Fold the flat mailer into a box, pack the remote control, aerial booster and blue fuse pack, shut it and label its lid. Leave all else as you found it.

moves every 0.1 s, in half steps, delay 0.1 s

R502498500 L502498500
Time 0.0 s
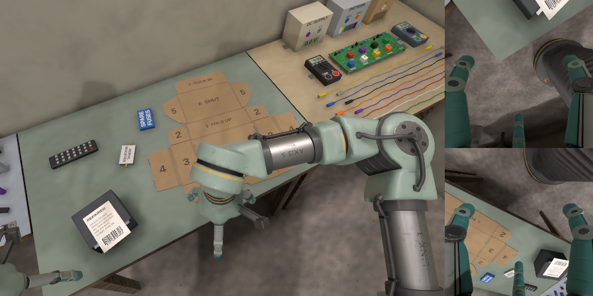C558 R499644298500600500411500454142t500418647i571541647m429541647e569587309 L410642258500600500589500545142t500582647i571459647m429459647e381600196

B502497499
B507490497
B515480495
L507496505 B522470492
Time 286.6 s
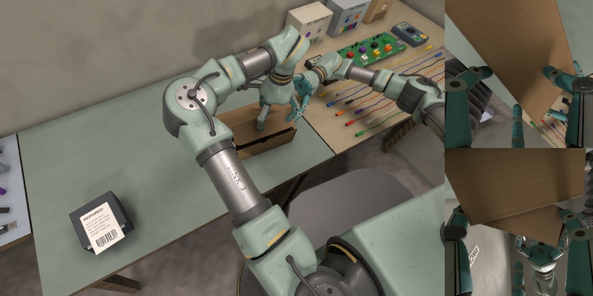C558 R549660399421510440539433437142t500416646i561543649m429541647e644639384 L537653377500600499461501592089t500551646i545471647m455471647e485591329

L503542485530500514500m501507500
L504542483536500516500i499506500
R499500494498500498500t500506502i502500499 L504540483538500516500m501507499
L505534485536500515500i499505500
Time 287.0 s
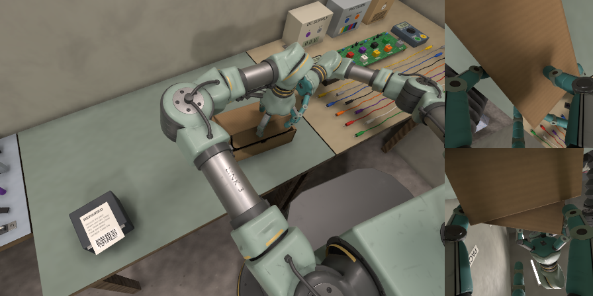C558 R549660399421510440539433437142t500416646i570541647m429541647e644639385 L537660375494599513461486591087t500551646i545474647m455473647e483593328

Rt500507502 L504524489m501506499
L501514494515498505500i498504500m501506500
hold
L498502500i498502500
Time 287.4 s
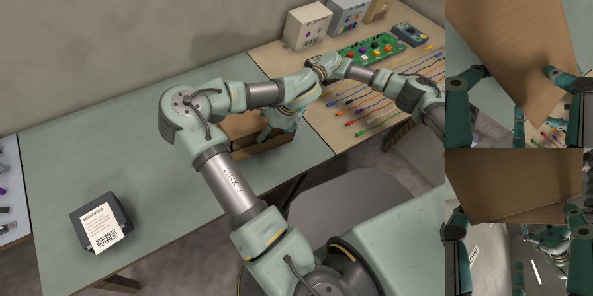C558 R549660399421510440539432438142t500418646i570541647m429541647e644639385 L538664374489596525462472588086t500551646i545476646m456475646e482594328

R500498492 Lm501504501
Rt500506502 L498500502500500502500
Li498501500
Rt500507502 Li498500501
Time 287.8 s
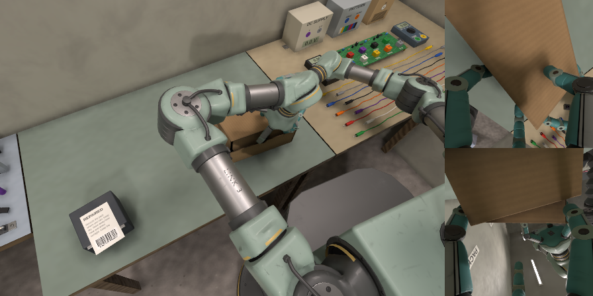C558 R549660399421510440539432437142t500417646i571541647m429541647e644639384 L538664374489596526462472588086t500551646i545476646m456475647e483594328

L498498500498498498500t500502501i501499501m498502501
L498498500493498497500t500503501i501498501m498501501
L500498498489498494500t500506500i504497500m494499500
L499498496487500495500t500506500i505497500m494500500
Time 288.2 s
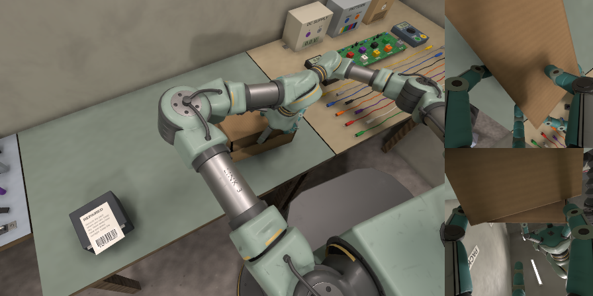C558 R549660399421510440539432438142t500418646i571541647m429541647e644639385 L538664374490597523462475589090t500555647i545474647m455473647e483594328

L501498494487500495500t500508499i508496499m491499500
L502498491487500495500t500506499i505497499m491499500
L504500489487498495500t500506499i504498499m491498499
Rt500504502 L504500489484498493500t500502500
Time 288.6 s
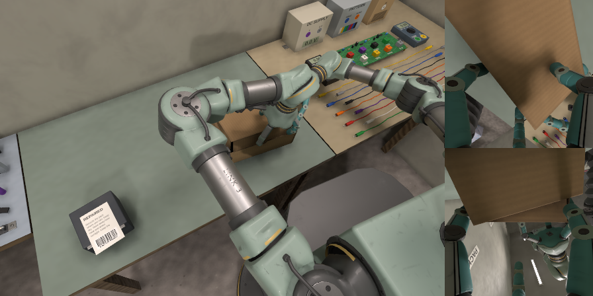C558 R549660399421510440539432438142t500422647i571541647m429541647e644639384 L539664372493598516461482591107t500563646i552470647m445471647e482595329

Rt500502502 L502502489484498493500m499498499
Rt500501501 L502504491482500492500t500498501m503499500
L500508492482500492500t500496501
Rt500500499 L501510494480500492500t500495501
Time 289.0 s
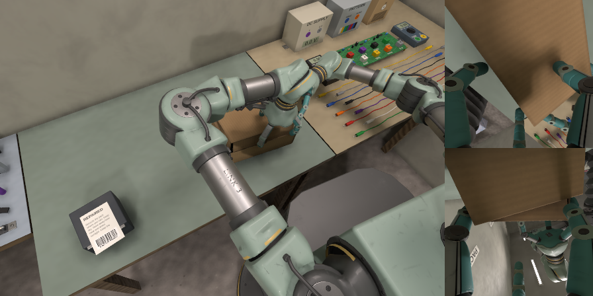C558 R549660398421510440539432438142t500422648i571541647m429541647e644639384 L539664371496600508460491591110t500566646i553470646m445469646e483596329

Rt500499500 L501510494482500492500t500494500
R499498496t500498500 L501510494482500492500t500494500m501500500
Rt500498500 L501510494482500492500t500493501
Rt500498499 L501510494482500492500t500492501
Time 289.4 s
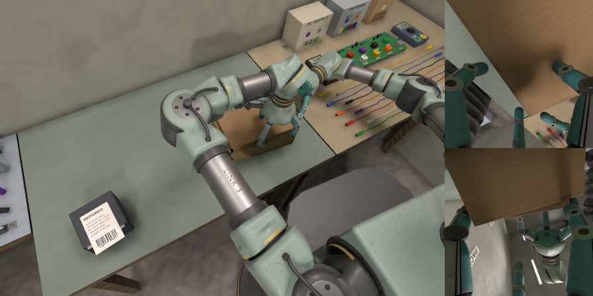C558 R549660398421510439539432438142t500420648i571541647m429541647e644639384 L539665371500600500460500592109t500565646i553470646m446470646e483598330

L499508496
Lt500493501
hold
L501502496496500499500
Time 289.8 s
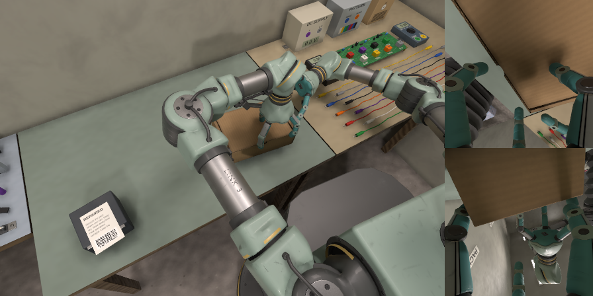C558 R549660398421510439539432438142t500418647i571541647m429541647e644640384 L539666371502600495460505592106t500560647i553470646m446469646e483599330

hold
Lt500496500
R502498498 L501500494t500497500
R509496502502508500500 L501490494
R518496506502516500500 L499474494
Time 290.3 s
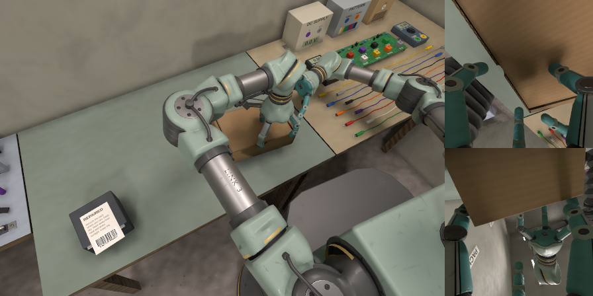C558 R549660398421510440538432438142t500418647i571541647m429541647e644640384 L539666371502600494460506591105t500559647i553470646m446469646e484599330

R525496509500524500500 L497458495t500499500
R527494510500526500500 L495448495500502500500t500498500i496502500m504502500
R526492507500524500500 L487452487504506499500t500491500i489506500m511506500
R524484505500520500500 L477462479508512498500t500491500i489506500m511506500
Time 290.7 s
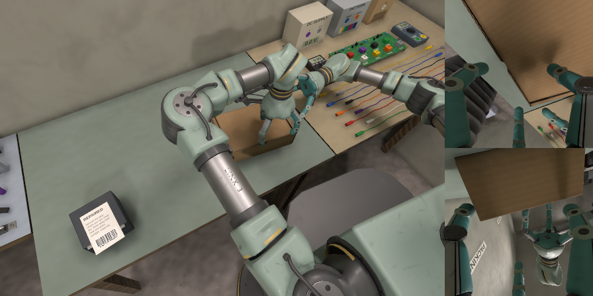C558 R552660400415511449531432434142t500418647i571541647m429541647e652640383 L539660370503600494461507592101t500557647i551471646m448470646e484596329

R520476500500516500500 L465476471512514499500t500493500i489506500m511506500
R516466497 L456486467514518499500t500496500i489506500m511506500
R517454492500508500500 L443494455518524498500t500497500i489506500m510506500
R520440489502506500500t500504500i497498500m504498500 L428496444522530497500t500491500i490506500m510506500
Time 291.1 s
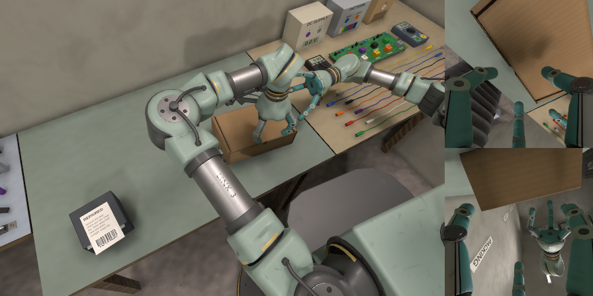C558 R555656401410511457525432431142t500418647i571541647m429541647e661639381 L533657366503600501469500595071t500547647i536479646m463479647e476593322

R525418484504506499500t500512500i490494500m511494500 L413498433526536498500t500488500i490506500m510506500
R528406479509506496500e550440495 L403498425530538497500t500488500i490506500m510506500
R520422481520500489500t500509499i491494499m508496499 L398498420532542497500t500487500i496502500m504502500
R511456483531492483500t500506499i491495499m508496499 L396498419532542497500t500494500i496502500m504502500
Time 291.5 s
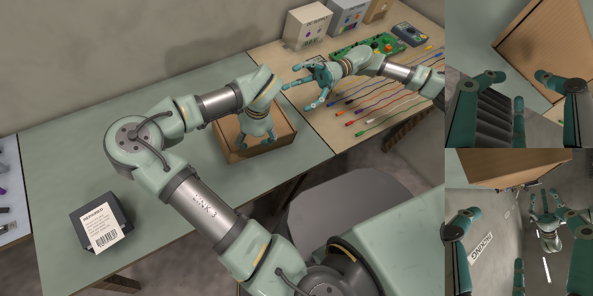C558 R559644399409514460522434428123t500430647i560535647m440535647e669631380 L519656356506599515489486598046t500533647i526485646m474485647e460594305

R497488486538484479500t500506500i491494500m509495500 L396500419532542497500t500494500
R492506490542480476500t500506500i490494500m509494500 L394500421533542499500t500497499i496502499m504503499
R490512490544480476500t500506500i489494500m510494500 L394500417533542499500t500493498i491505497m509505497
R490512490546480475500t500507500i490494500m509494500 L391500414534540498500t500499500i500500501m501500500
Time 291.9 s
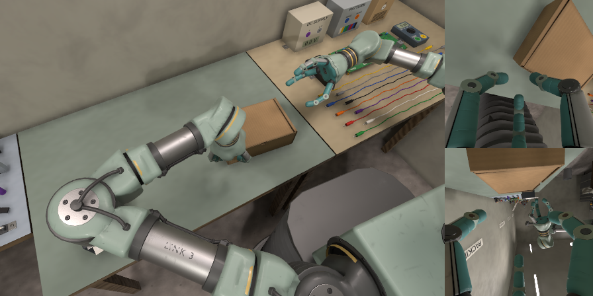C558 R559644397416533457522448417101t500438647i548528647m450529647e667623382 L503657344513595530511469594035t500527646i522487646m478487646e446600276

R490512490546480475500t500508500i490494500m510495500 L391502405537532500500i502499501
R492512490544480476500t500508500i490494500m510494500 L390504401537524500500
R489514488544480476500t500508500i490494500m510494500 L391508397537514502500m498499501
R492514490544480476500t500508500i490494500m510494500 L393510395535506500500
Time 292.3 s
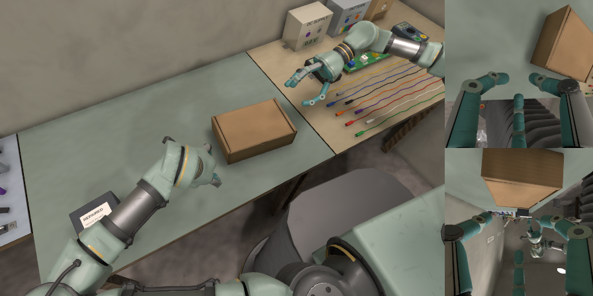C558 R557647396426553459526467409077t500447647i537521647m462522647e662615385 L486657330519587546524451584038t500527647i523486647m477486646e444609240

R492514490544480476500t500509500i490494500m511494500 L396512392535496500500
R492514490544482476500t500512500i496498500m509495500 L400512389535486500500e591546300
R491514488544482476500t500512500i495498500m505497500 L405514386535476500500e606548315
R489514488544482476500t500512500i497499500m503498500 L409516385535470500500e617552337
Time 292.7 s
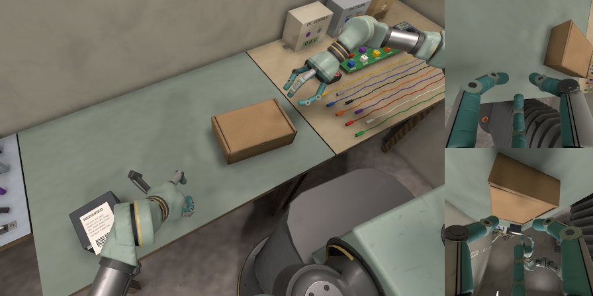C558 R556650395438571467532485407054t500460647i529517647m472516647e658607386 L469659314516577562521436574038t500527647i523486647m477486647e457616207

R492514490542482476500t500501500i497498500m504498499 L413520384533464499500e625552353
R492514492538482477500t500504498i491494497m509495497 L413520384533460499500e630556375
R494510493533486482500t500501500i499499500m502499500 L415520384533458499500e632562395
R497506495524490487500t500508499i494497498m506497498 L417520385533456499500e630566414
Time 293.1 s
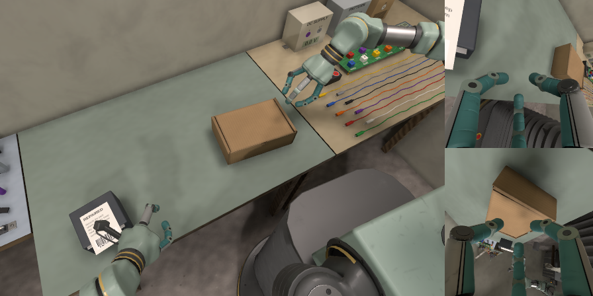C558 R555653394450584478540500409040t500466646i522513645m478513645e652600386 L455662297503564577506423564038t500527647i524486647m477486647e477625185

R499502496515494493500t500501501i504502501m496502501 L420520391531458499500e619570437
Rt500501500i499500500m500500499 L426518400528462498500
R502500498t500500501i504502501m495503501 L441514419524470499500
L456510438518476498500
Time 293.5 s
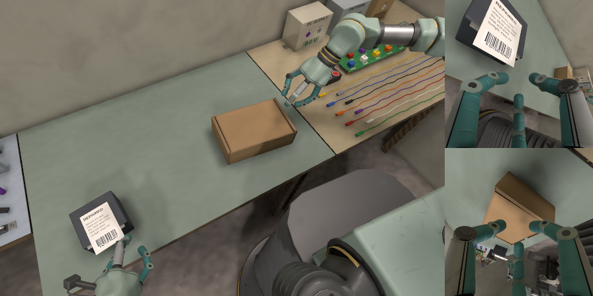C558 R555653393454587482543504410041t500468646i523514646m477513645e650598386 L443665282488552584495415552038t500527647i524486647m477486647e491633177

L475504462
hold
L498498492
hold
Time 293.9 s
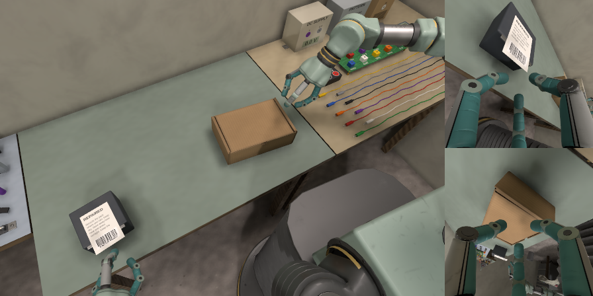C558 R554654393454587482543504410044t500470647i526515646m474515646e650598386 L439666276481547586490412546038t500527647i524486647m477486647e499638175

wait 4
R506498501 L504496501
hold
hold
L504496501
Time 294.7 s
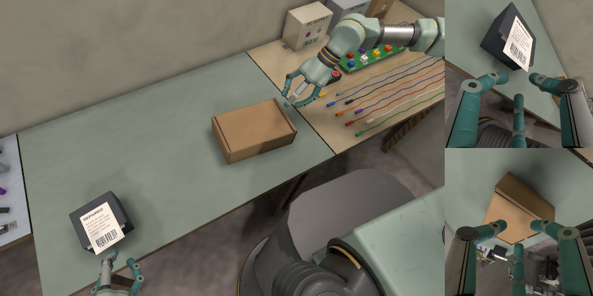C558 R555654394454587482543504410044t500470647i526515646m474515646e650598386 L439666276481547586490412546038t500527647i524486647m477486647e499638175

hold
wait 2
L495504507500498500500t500498499i497502499m503502499
L485512516500496500500t500493498i492505497m509505497
L475520526500494500500t500495500i496502500m504503500
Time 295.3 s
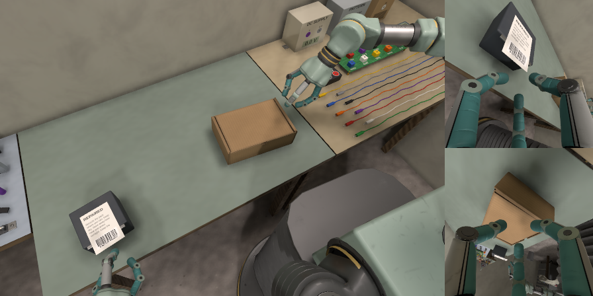C558 R555654393454587482543504410044t500470647i526515646m474515646e650598386 L439666277481547586490412546036t500526646i522487646m478487646e498638176

L467524534500492500500i498501501m502502501
L467518538t500495499i493504498m507504498e457512526
L468510540t500485493i481511489m520511489e455508526
L473502537t500500501i501500501m499499501
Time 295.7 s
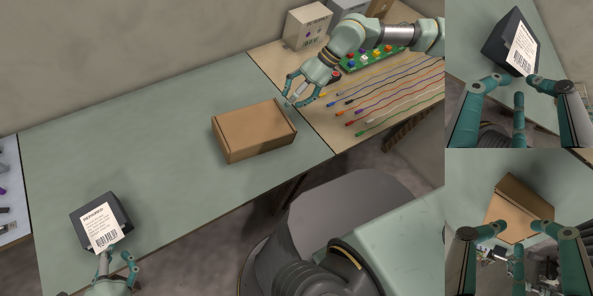C558 R555654394454587482543504410044t500470647i526515646m474515646e650598386 L434670282478547585488412546021t500519645i516491645m485491645e492640179

L478498531500498502500m493496503
L486496521t500509504
L492496512i505497502
hold
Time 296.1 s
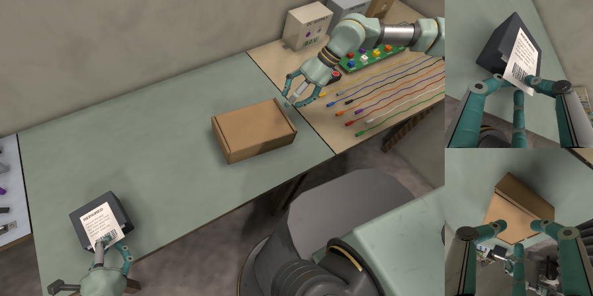C558 R555654394454587482543504410044t500470647i526515646m474515646e651598386 L430670287477547585488412546025t500521647i518490647m483490646e487640182

Lt500495500i496502500m503502501
hold
Lt500495500i495502500m504502500
Lt500495500i495503500m505503500
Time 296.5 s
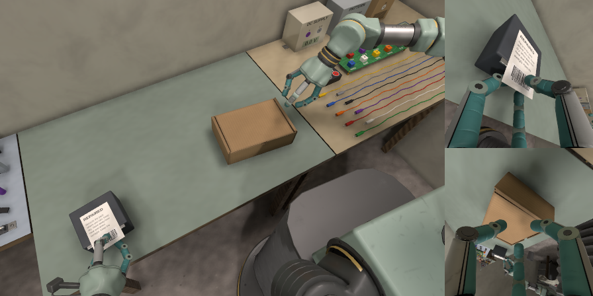C558 R555654393454587482543504410044t500470647i526515646m474515646e651598386 L430670288477547585488412545019t500517647i515491647m484491647e487640182

Lt500495500i495503500m505503500
Lt500495500i495503500m505503500
Li495503500m505503500
Lt500500499i495503500m505503500
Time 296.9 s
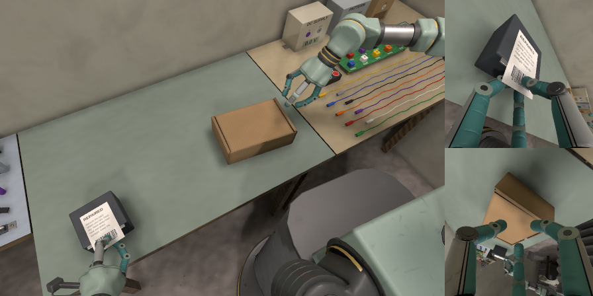C558 R555654394454587482543504410044t500470647i526515646m474515646e651598386 L430670288477547585488412545008t500513647i510494647m489494647e487640182

Li495503499m505503499
Lt500498499i498501499m502501499
Lt500492497i493504495m507504495
L504494499
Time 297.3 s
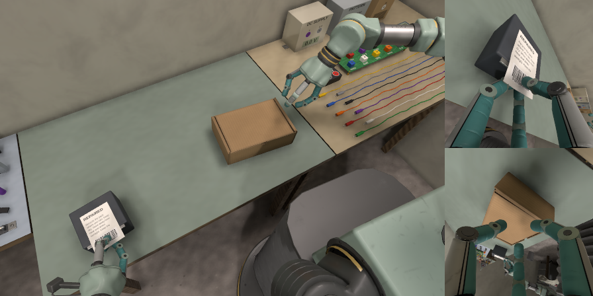C558 R555654394454587482543504410044t500470647i526515646m474515646e650598386 L430670288477547585488412546003t500513647i507496647m493496647e487640182

L504492499
L503492497
L503492497
L503490497
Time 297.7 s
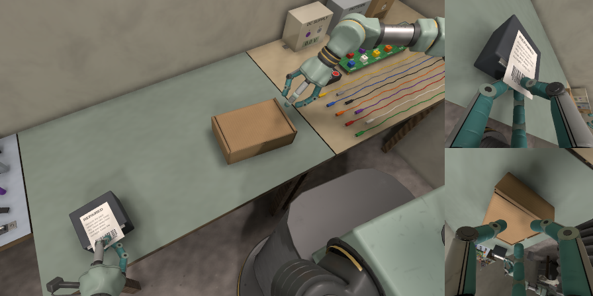C558 R555654394454587482543504410044t500470647i526515646m474515646e651598386 L430670288477547585488412545001t500511646i506497646m494497646e487639182

L503490497
L503490497
Lt500494497i493504496m507503496
Lt500493497i492504496m508504496
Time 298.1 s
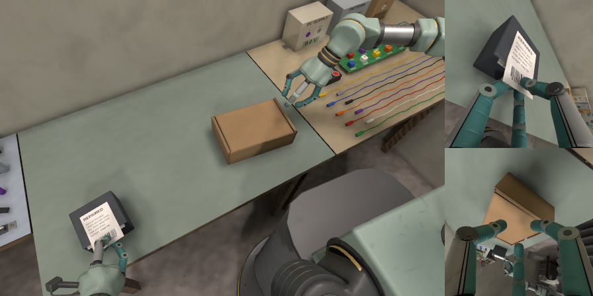C558 R555654394454587482543504410044t500470647i526515646m474515646e651598386 L430669288477547585488412546001t500511646i506497646m494497646e487639182

Lt500492497i491505495m509505495
L502494498t500491496i490506494m510505494
Lt500490495i488507492m511506493
Lt500489494i487507491m512507492
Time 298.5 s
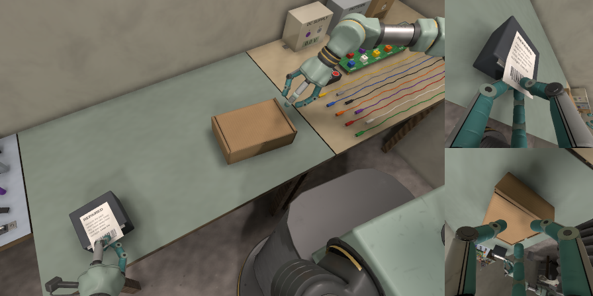C558 R555654394454587482543504410044t500470647i526515646m474515646e651598386 L430669288477547585488412546000t500510646i506497646m494497646e487639182

Li486508491m513507491
Lt500488494i485508491m514508491
Li485509490m515508490
R502500498503496495500 L504490499t500487493i484509489m516509489
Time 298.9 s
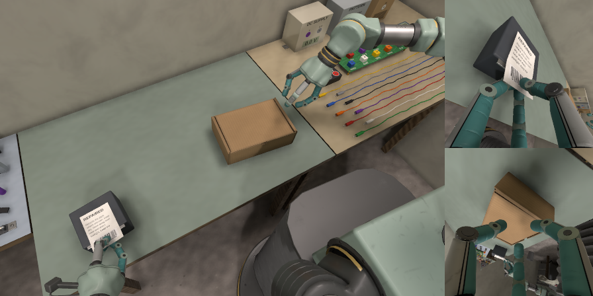C558 R555654393454587482543504410044t500470647i526515646m474515646e650598386 L430668288477547585488412545000t500509646i506497646m494497646e487639182

R499502496510488488500 L503478497t500486492i483510487m517509488
R497504495516478478500 L507464494500502500500t500485492i482510487m518510488
R495504495520472471500 L508450490t500485491i481511486m519510486
R495506495521468467500 L513440483500506500500t500484491i480511486m519511486e505484493
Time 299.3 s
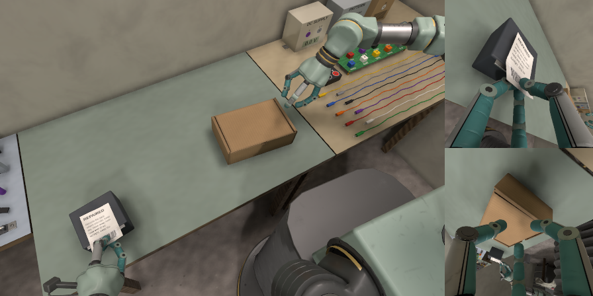C558 R555654393459590483547505412044t500470647i526515646m474515646e647596387 L430666287477547585488412546000t500509646i506497646m495497645e487638181

R495506495523468464500 L516432478500512500500t500483490i479511484m520511484
R494506493523468464500 L516428472500522500500i478512484m521512484
R494506493523468464500 L518428469500534500500t500482489i477512483m522512483
R494506493523468466500 L518432469500542500500t500481488i477513481m523513482
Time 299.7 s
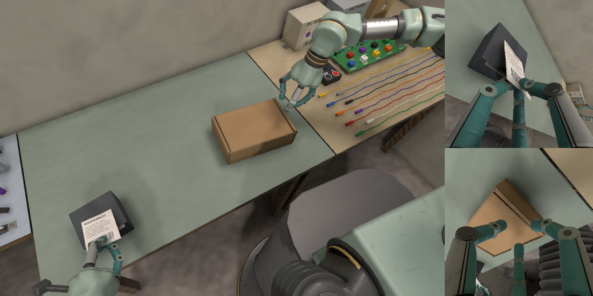C558 R554656393481598490564504424044t500470647i526515646m474515646e632587385 L432656284483548586491412547000t500509646i505498645m495498645e488634180

R494508493522470469500 L519438475502548500500i476513481m524513481
R497506495517476474500 L526448490502548500500t500480487i475514479m524514480
R499502496511484483500 L535460511502546500500t500479487m525514479
L547472535502544500500t500479486i473515477m526515478e454490531
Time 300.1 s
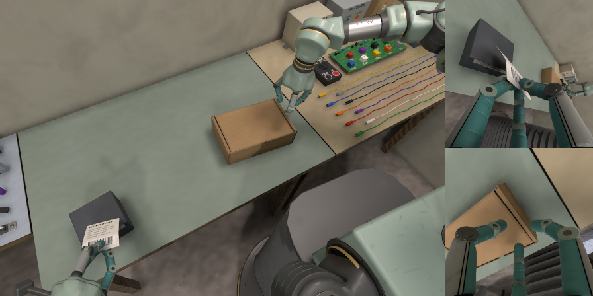C558 R553658392498600499576500435044t500470647i526515646m474515646e622582383 L435647281505547588502412547000t500508646i505498645m495498645e483630182

L558484559502540500500t500478485i473515476m527515477e449494538
L569492579502540500500t500477485i472516476m527515476e443496546
L579498595502540500500t500477484i471516474m528516475e434490556
L585500604502544500500t500476483i471516473m529516473e426484565
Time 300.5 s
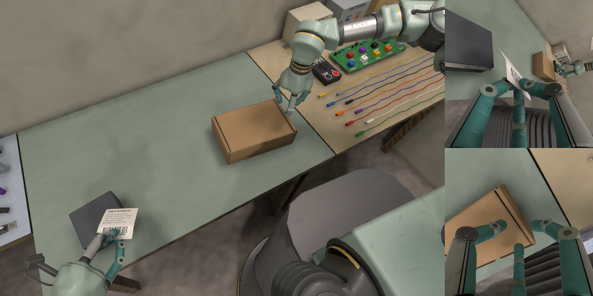C558 R553658392501600500577500437044t500470647i526515646m474515646e621582383 L444645290524546585512411545000t500508646i505498645m495498645e475629188

L590500609500544498500i470517472e421480577
R502498500 L592500611500546500500t500475482i469517471m530517471
L593500613500544500500t500474482i469518470m531517471
L593502613502546500500
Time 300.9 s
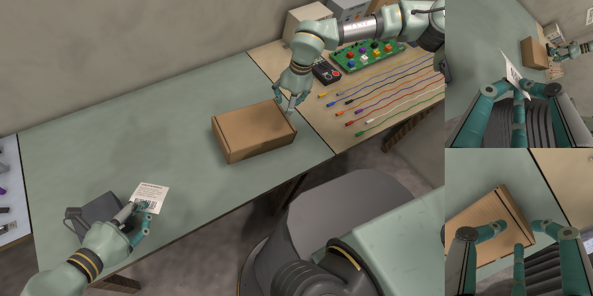C558 R553658392501600500577500437044t500470647i526515646m474515646e621582383 L458645307544546577522411541000t500508645i505498645m495498645e462625200

L593502613502544498500
L592502611502546498500
L592500611502544498500
L593500613502544500500
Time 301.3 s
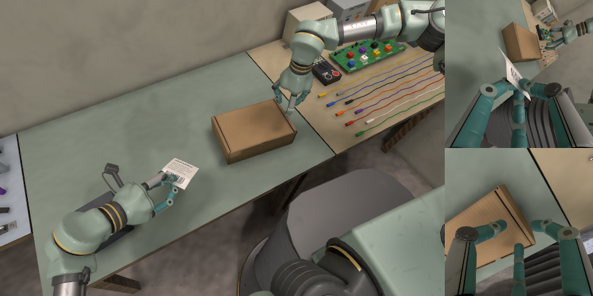C558 R553658392501600500577500437044t500470647i526515646m474515646e621582383 L473646324562545564530411533000t500508645i505498645m495498645e450616220

L593500613502544500500e452428681
L593502615502544500500e466432690
L593502615502546500500
L595502614502544500500
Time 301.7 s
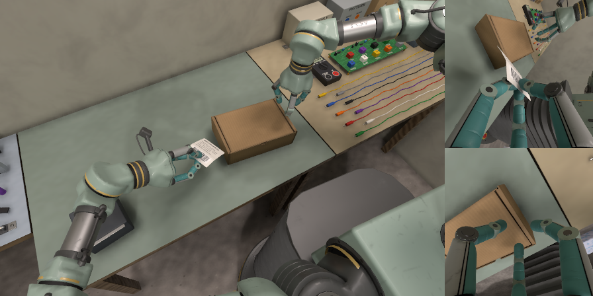C558 R553658392501600500577500437044t500470647i526515646m474515646e621581383 L486646339575544549536410526000t500508645i505498645m495498645e444607240

L595500614502544498500
L597500614502544498500
L595500614502544498500e547498703
L591500607502542500500e558504688
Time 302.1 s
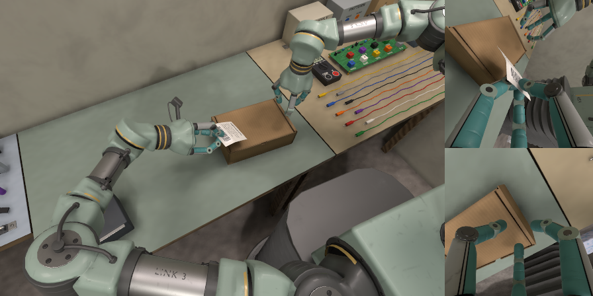C558 R553658392501600500577500437044t500470647i526515646m474515646e621581383 L502647359586543527541410514000t500508645i505498645m495498645e446602278

L583500596502538500500e566508668
L571500579502532500500e566512639
L557500561502526500500e562510613
L543504548502520500500
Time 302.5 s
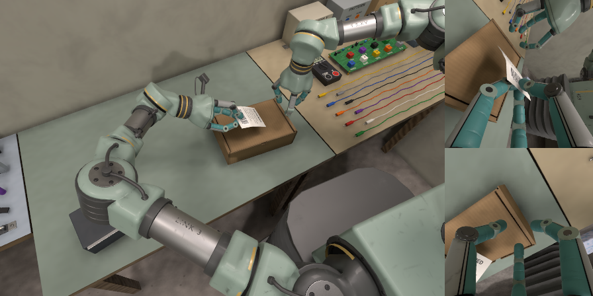C558 R553658392501600500577500437044t500470647i526515646m474515646e621581383 L514648373590543509543410505000t500508645i505498645m495498645e456603302

L535514537502514500500
L525524527500510500500
L516532515
L508530507
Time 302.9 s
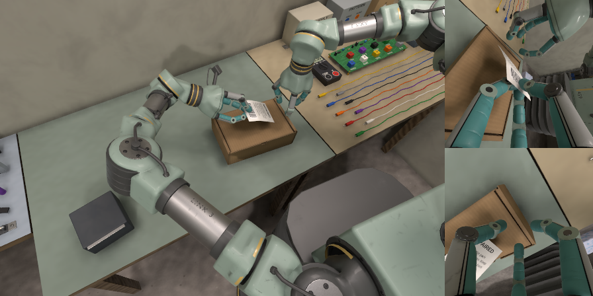C558 R553658392501600500577500437044t500470647i526515646m474515646e621581383 L519650379590543502543410501000t500508645i505498645m495498645e461605309

hold
hold
hold
hold
